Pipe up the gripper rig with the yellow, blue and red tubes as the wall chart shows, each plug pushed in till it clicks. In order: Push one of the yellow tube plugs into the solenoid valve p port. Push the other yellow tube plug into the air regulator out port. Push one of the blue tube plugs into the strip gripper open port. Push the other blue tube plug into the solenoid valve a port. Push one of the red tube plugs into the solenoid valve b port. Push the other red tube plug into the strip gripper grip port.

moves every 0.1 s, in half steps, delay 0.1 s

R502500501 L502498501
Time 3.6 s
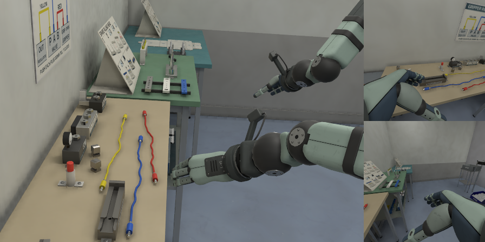C522 R567591555436565540553500585080t513490603i518589604m503590605r489590602e623513516 L516599441495563577598490515080t513510603i518411604m503411605r489410602e588548355

B501498500
B503493501
B505486502
B508478503
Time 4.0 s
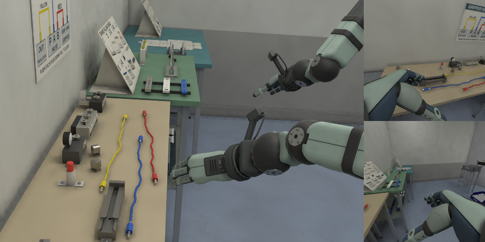C522 R566591556436565540553500585080t513490603i518589604m503590605r489590602e623514517 L515599442495563577598490515080t513510603i518411604m503411605r489410602e588548357

B511470503
R503502507 B514464504
B516458505
B519452505
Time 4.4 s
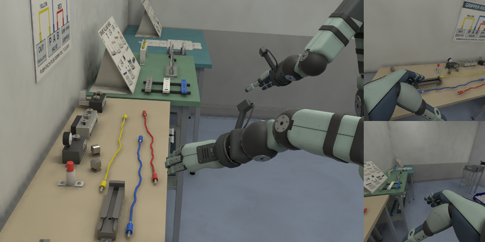C522 R561591569435565539552500586080t513490603i518589604m503590605r489590602e619514529 L512599454494563577598490516080t513510603i518411604m503411605r489410602e585548368

B520447506
B522443506
B524439507
B525437507
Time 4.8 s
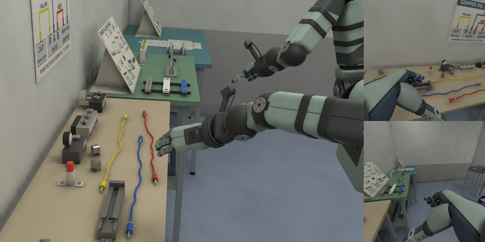C522 R553591591434565538550500586080t513490603i518589604m503590605r489590602e611514551 L505599475493563577598490518080t513510603i518411604m503411605r489410602e580548389

B526433508
B526432508
B526431508
B526432508
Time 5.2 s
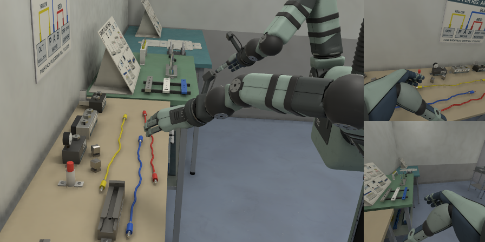C522 R540591621434565536548500588080t513490603i518589604m503590605r489590602e598513586 L495599504491563577597490520080t513510603i518411604m503411605r489410602e572548423

B526432508
B526433508
B525436507
B524440507
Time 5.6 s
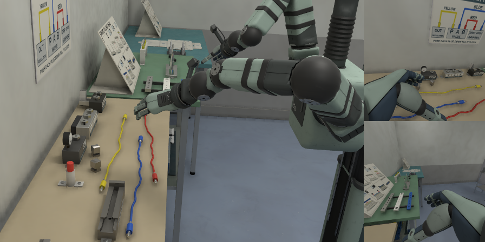C522 R528591648433565535546500589080t513490603i518589604m503590605r489590602e587513613 L486599530489563576597490522080t513510603i518411604m503411605r489410602e565548450

B522443506
B520449506
B518454505
B515460505
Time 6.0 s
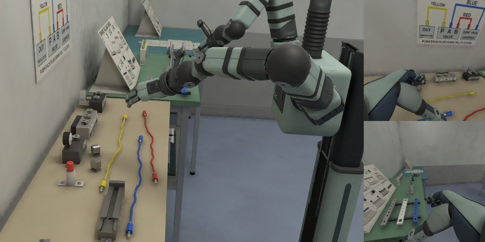C522 R518591669432565533544500590080t513490603i518589604m503590605r489590602e578513635 L478599550487564576597490524080t513510603i518411604m503411605r489410602e558548472

L504500495 B513466504
B510473503
B508480502
B505487502
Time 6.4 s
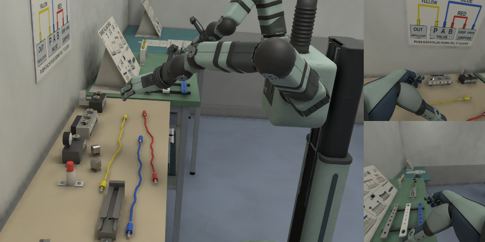C522 R513591679432565533544500590080t513490603i518589604m503590605r489590602e574513645 L474599560487564576596490525080t513510603i518411604m503411605r489410602e555548481

B502494501
hold
hold
hold
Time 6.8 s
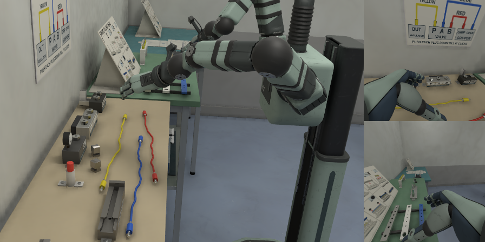C522 R512591681432565533543500590080t513490603i518589604m503590605r489590602e572513648 L474599562487563576596490525080t513510603i518411604m503411605r489410602e554548485

hold
hold
hold
hold
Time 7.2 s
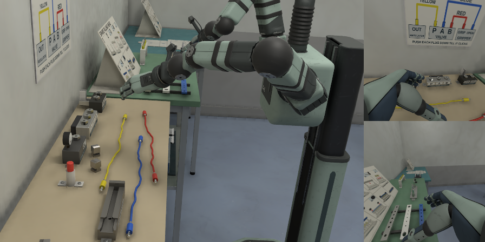C522 R512591681432565533543500590080t513490603i518589604m503590605r489590602e572513648 L473599562487563576596490525080t513510603i518411604m503411605r489410602e554548485

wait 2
Lr500506501
Li501500500m501500500r500528499
Li502500500r501552479
Lm502500500r502547457
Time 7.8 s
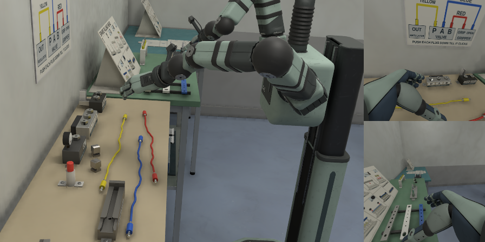C522 R512591681432565533543500590080t513490603i518589604m503590605r489590602e572513648 L474599562487563576596490525080t513510603i518411604m504411605r490430603e554548485

Lr500526460
Lr501505477
Lr501501493
Lr501499496
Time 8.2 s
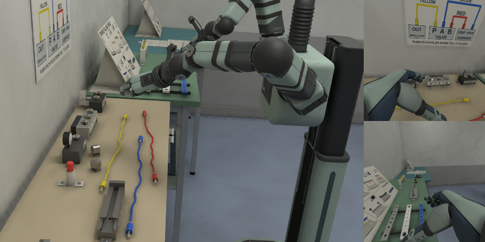C522 R512591681432565533543500590080t513490603i518589604m503590605r489590602e572513648 L474599562487563576596490525080t513511603i520411604m505411605r491467560e554548485

Lr500499497
Rr500495501
Ri501500500m501500500r500472498
Ri502500500m502500500r501448478
Rr502454460
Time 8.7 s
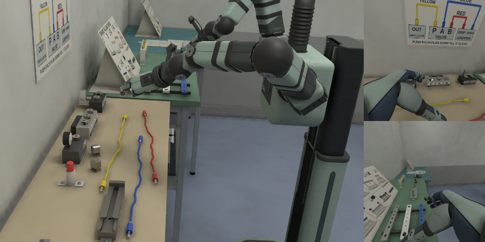C522 R512591681432565533543500590080t513490603i518589604m504590605r490570602e572513648 L474599562487563576596490525080t513511603i520411604m505411605r491466556e554548485

Rr501476459
Rr501494478
Rr501499493
Rr500500495
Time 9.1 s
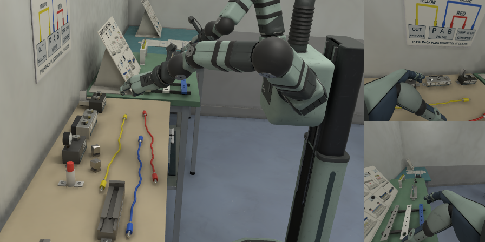C522 R512591681432565533543500590080t513489603i520589604m505590605r492534560e572513648 L474599562487563576596490525080t513511603i520411604m505411605r491466556e554548485

R496502495501498498500t500503501i500494501m500497500r500500496 L499500494t500497501i500506501m500503500
R482508480502494497500t500506501i500491501m500493500 L495504479496502499500t500494501i500509501m500507500
R471512469505486494500t500509501i500489501m500491500 L492508467493502500500t500491501i500511501m500509500
R469512468507478490500t500510500i500490500m500490500 L491508464487502501500t500490500i500510500m500510500
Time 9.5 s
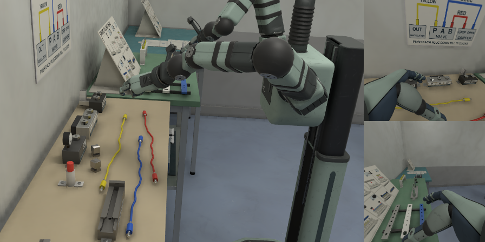C522 R510592679432566532542499591080t513492604i520583605m505586605r492534556e570514647 L473599560487564575596490525080t513508604i520417605m505414605r491466556e555549484

R471512469508472486500t500511500i500490500m500489500 L493508465486504499500t500489500i500510500m500511500
R471512469510468483500t500511500i500489500m500489500 L492506467483506500500t500489500i500511500m500511500
R469514468510466483500t500511500i500489500m500489500 L490508466483506500500t500489500i500511500m500511500
R466516465512466484500t500511500i500496500m500489500 L489508465481506499500t500489500i500504500m500511500
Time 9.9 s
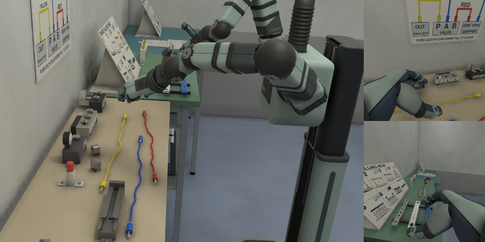C522 R503595671434571524523490597053t513505605i520570606m505573605r492534555e566515643 L471602552489571569597492523053t513495604i520430606m505427605r491466556e556549483

R466516465512466484500t500504500i500496500m500495500 L490510463481504499500t500496500i500504500m500505500
R466516465510466483500t500503500i500497500m500495500 L491510464480504500500t500497500i500503500m500504500
R466514468510466483500t500503500 L491510464482504502500t500497500m500502500
R466514468510466483500t500507499i500497499m500496499 L492510467483506500500t500493499i500503499m500504499r500500499
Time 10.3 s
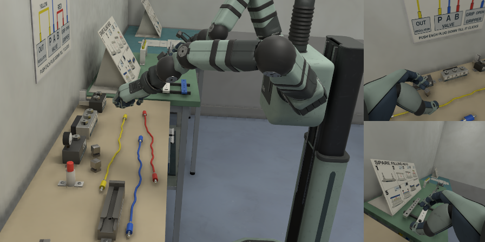C522 R495599662439579513494479598036t513514605i520562606m505563605r492534555e562517642 L468605543492581558598495519036t513486605i520438606m505437605r491466556e556547485

R467516467510466483500t499500500i500499500m500499500 L490512466481506499500t499500500i500501500m500501500
R467518467510466483500t500501500 L490512466481504499500t500499500
R466518468512466484500t500499500i500501500 L490512466481504499500t500501500i500499500
R465516467512466484500 L490510466483506500500
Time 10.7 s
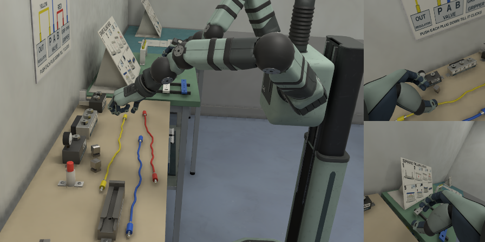C522 R489602656447585506470475592031t512517604i520561605m505561605r492534555e559518642 L466607535495587548599497517031t512483604i520439605m505439605r491466555e555546486

R466516465510466483500 L490512466482506502500
R467518467510466483500 L492514467480504500500
R466520468510466483500 L492514467481504499500
R466520468510466483500 L492516467481506499500
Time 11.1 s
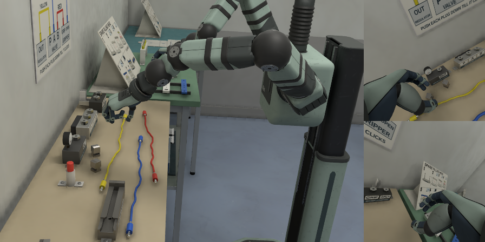C522 R481606648457590501445473579031t513517604i520561605m505561605r492534555e555520644 L463610528496593536599499513031t513483604i520439605m505439605r491466555e554545488

R466520468510466483500 L490516466481506499500
R467520467512466484500 L492516467483504500500
R467520467512466484500 L491516469483504500500
R467522467510466483500 L492518470480506500500
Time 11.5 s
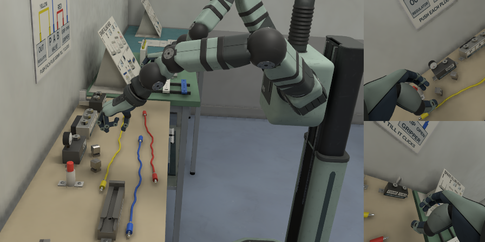C522 R473612639471596500422476558031t513517604i520561605m505561605r492534555e549524645 L461615519499597523600499509031t513483604i520439605m505439605r491466555e551544491

R467522467510466483500 L492518470480506500500
R469524468510466483500 L492520470483504500500
R469526468510466483500 L492520470483504500500
R467526467510466483500 L492522470481506499500
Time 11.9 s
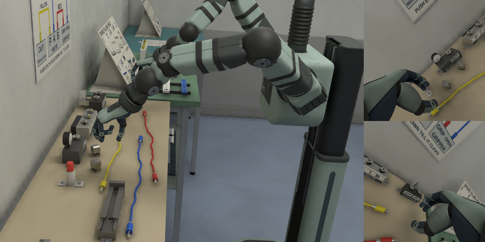C522 R466617632484599502408484535031t513517604i520561605m505561605r492534555e544528645 L459619511500600510600500505031t513483604i520439605m505439605r491466555e548545493

R468528469510466483500 L493524473480506500500e481514509
R469530471510466483500 L494528474480506500500
R472534470511468485500 L494530474483504500500
R473540469509472487500 L493536475486504499500
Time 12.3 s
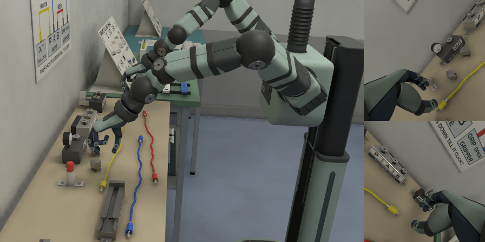C522 R460623626494600506401494513031t513517604i520561605m505561605r492534555e539533643 L457624505500600497600500501031t513483604i520439605m505439605r491466555e546547494

R477546474506482492500 L495538479490502500500
R483546483502492497500 L498538486
R491536491 L500528493
L503512500
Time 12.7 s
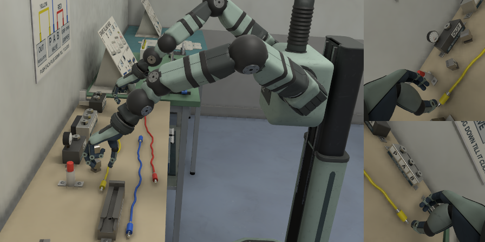C522 R455632620500599511400500499031t513517604i520561605m505561605r492534555e532541639 L455632501500599490600500499031t513483604i520439605m505439605r491466555e542550495

R503502502
hold
hold
hold
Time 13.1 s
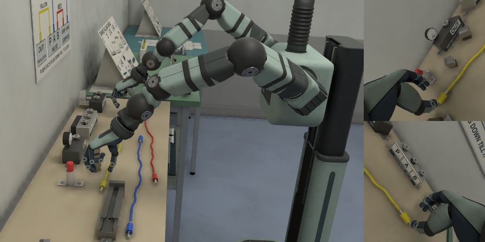C522 R455634620500599511400500499031t513517604i520561605m505561605r492534555e531543638 L456634500500599490600500499031t513483604i520439605m505439605r491466555e542551495

hold
R503498502 L502496504
hold
hold
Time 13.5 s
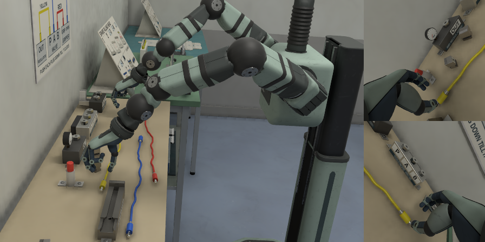C522 R455634620500599511400500499031t513517604i520561605m505561605r492534555e531542639 L455634500500599490600500499031t513483604i520439605m505439605r491466555e542551495

hold
R507504490t500501500i500499500m500498500 L506510509t500499500i500501500m500501500
R511512478i501500500m500499500 L509524514i501500500
R512526479t501508499i500497500m500496499r500500499 L509534511499498502500t501492499i500503500m500504499
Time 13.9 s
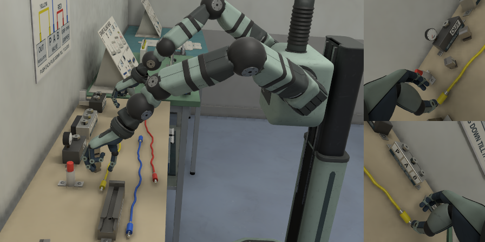C522 R455634619500599510400500499031t513517604i520561605m505561605r492534555e531543638 L456635501500599490600500499031t513483604i520439605m505439605r491466555e542551495

R508536489t500502500i500498500m500499500r500501500 L505538506t500498500i500502500m500502500
R505536496t500505499i500497499m500497499 L504536505t500495500i500503500m500503500
R502530501498500499500t499498500i500499500m500501500r500500501 L502528504t499502500i500501500m500500501
R502522501t500498501 L503520502t500502500m500499500
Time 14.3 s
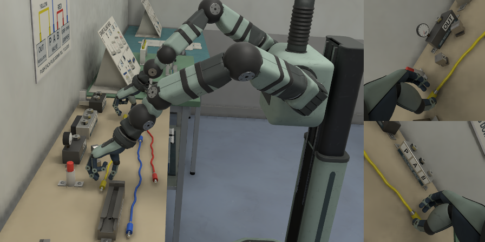C522 R457641616500599511400500499024t513522604i520559605m505558605r492534555e529546635 L457643503500599490600500500024t513479604i520441605m505442605r491466555e540554495

R503514502i500501501 L502512501i500499500m500499500
R503506502 L502506501
hold
hold
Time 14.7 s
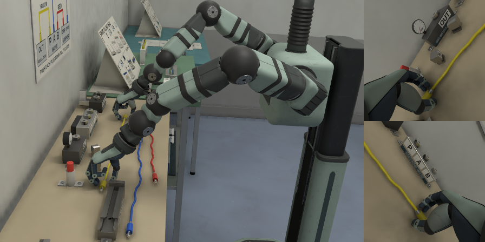C522 R457645616500599510400500499027t513520605i520559605m505559605r492534556e528548635 L457646503499599490600501500026t513480604i520442605m505441605r491466555e538556495

Rt500503500i500497500m500499501 Lt500499500i500501500m500502500
Rt500506500i500494500m500496501 Lt500496500i500504500m500505500
Rt500506500i500494500m500495500 Lm500505500
Rt500505500i500494500m500494500 Li500504500m500505500
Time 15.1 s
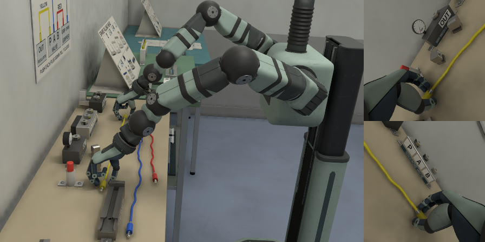C522 R457645616500600510400500499020t513523605i520555606m505557606r492534556e528548635 L457646503499599490600501500022t513478604i520443605m505444605r491466555e538556495

Rt500505500i500494500m500494500 Lt500497500i500504500m500505500
Rt500505500i500494500m500495500 Li500504500m500505500
Ri500493500m500499500 Lt500497500i500504500m500505500
Rt500504499i499497499m500497499 Lt500497500i500505500m500505500
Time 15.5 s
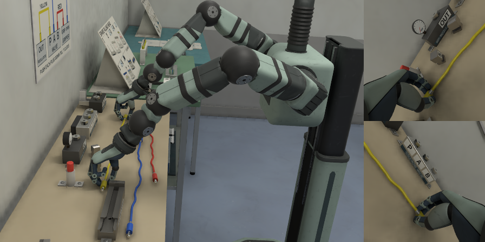C522 R457645616500600510400500499010t513527605i520549606m505551606r492534556e528548635 L457646503499599490600501500014t513476604i520448605m505450606r491466555e538556495

Rt501512496i499495497m500494497r500500498 Lt500502500i500505500m500500499
Rt502519493i498492496m500490496 Li500505500
Rt502521491i498491496m499490495r500500497 Li500505500
Rt502520492i498490496 Li500505500
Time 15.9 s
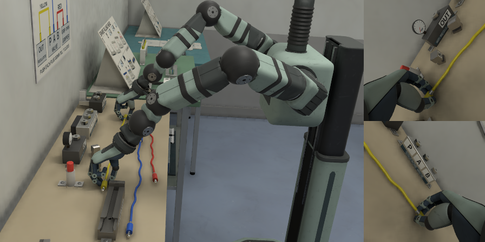C522 R457645616500599510400500499008t513529605i520548605m505551605r492534554e528548635 L457646503499599490600501500013t513477604i520453606m505450605r491466555e538556495

Rr500500498 Lt500496500i499502499m500501500
Rr500500498 Lt501488498i499504498m500505499r500500499
Lt501482495i498507497m499508497r500500497
Rm500490496r500500498 Lt502482494i498509496m499508496
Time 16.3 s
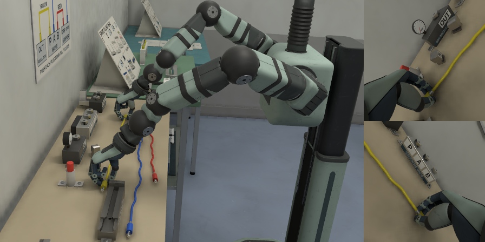C522 R457645616500599510400500499008t513529605i520548605m504550605r492534551e528548635 L457646503499599490600501500009t513475604i520455605m505452605r491466554e538556495

Lt502481493i498510496m499509496r500500498
Rr500500498 Lr500500498
Lt501483495i498509497m500508497r500500498
Rr500501498 Lt502481493i497510496m500509496r500500498
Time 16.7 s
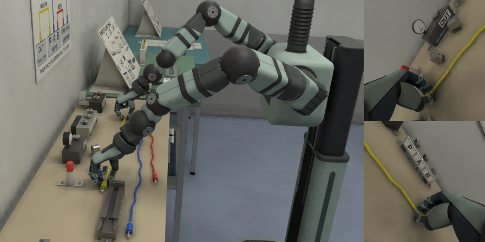C522 R457645616500599510400500499008t513529605i520548605m505550605r492534549e528548635 L457646503499599490600501500008t513474604i521455605m505452605r492466551e538556495

Lt502480493m500510496r500500498
R502496501 L503496502i497511496r500499498
R502480501 L503480502r500499498
R502460501r500501499 L502460501503500500500t501482494i498510496m499509496
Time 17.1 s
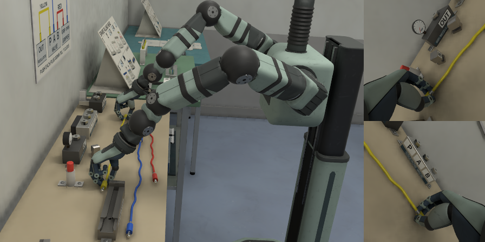C522 R457644616500599510400501499008t513529605i520548605m505550605r492535548e528548635 L457646503500599490600500500008t513474604i520455606m506452605r491465549e539556495

R503438502492500501500e516468529 L502434501510500500500t501485496i498508497m499508497r500499499
R505426504480500500500 L504420501519500501500r500499499
R504432505470500501500 L503426502529500501500i497508497
R502446504463498500500 L502442504536500499500t501484495
